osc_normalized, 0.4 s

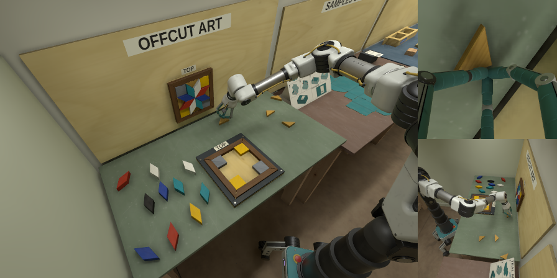R 591 -613 27, 28 -28 -92, 66 -64 39, 0, tips 0 -5 199, 4 4 200, -6 3 200. Base. Camera 452 277 788, 17 -66 -73, -98 -20 -5

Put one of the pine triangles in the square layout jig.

[0.000, -0.019, 0.126, 0.000, 0.000, 0.000, 1.00, 0.000, 0.000, 0.000, 0.000, 0.000, 0.000, 0.000, 0.000, 0.000, 0.000, 0.000, 0.000]
